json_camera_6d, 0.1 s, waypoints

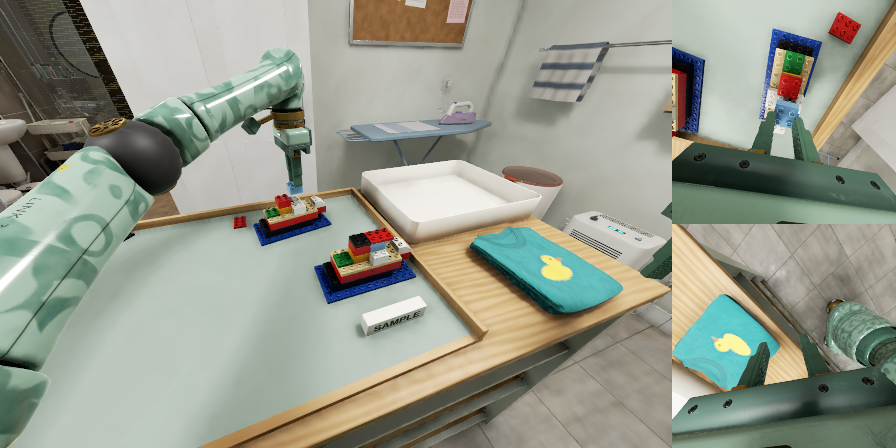R 442 80 291, 1 82 57, -19 56 -81, 42. L -100 -111 549, 1 82 57, -47 -50 72, 24. Base. Head 20 35. Camera 369, 0 -82 -57
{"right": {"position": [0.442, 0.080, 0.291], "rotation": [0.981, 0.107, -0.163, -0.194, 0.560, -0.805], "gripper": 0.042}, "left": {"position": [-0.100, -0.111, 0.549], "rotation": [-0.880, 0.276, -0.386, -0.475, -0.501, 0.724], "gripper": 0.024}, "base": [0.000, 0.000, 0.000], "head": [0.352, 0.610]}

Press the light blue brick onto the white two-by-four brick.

{"right": {"position": [0.441, 0.079, 0.291], "rotation": [0.982, 0.107, -0.158, -0.191, 0.563, -0.804], "gripper": 0.042}, "left": {"position": [-0.100, -0.110, 0.550], "rotation": [-0.885, 0.268, -0.382, -0.466, -0.510, 0.723], "gripper": 0.000}, "base": [0.000, 0.000, -0.001], "head": [0.342, 0.611]}
